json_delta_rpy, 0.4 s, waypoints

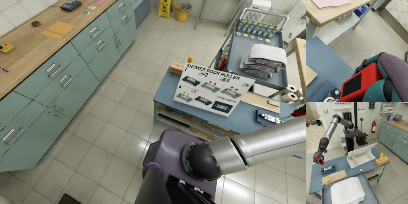R 561 -537 981, 2 -1 -100, 16 -99 1, 36, tips 8 22 123, 22 71 125, 5 75 126, -13 70 122, -28 69 110. Base. Camera 0 176 1580, 41 17 -90, 39 -92 0

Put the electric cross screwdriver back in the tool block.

{"arm": {"position": {"x": -0.2, "y": 2.5, "z": -0.2}, "rotation": {"roll": 0.0, "pitch": -0.3, "yaw": 17.1}, "grip": 0.22, "thumb": {"thumb_x": 21.5, "thumb_y": 29.1, "thumb_z": -9.1}, "index": {"index_x": -1.6, "index_y": -14.9, "index_z": -4.1}, "middle": {"middle_x": -0.9, "middle_y": -14.1, "middle_z": -4.1}, "ring": {"ring_x": 0.4, "ring_y": -5.1, "ring_z": -0.6}, "little": {"little_x": 0.1, "little_y": -0.1, "little_z": 0.0}}, "base": {"forward": 0.0, "left": -0.1, "turn_left": 0.0}}
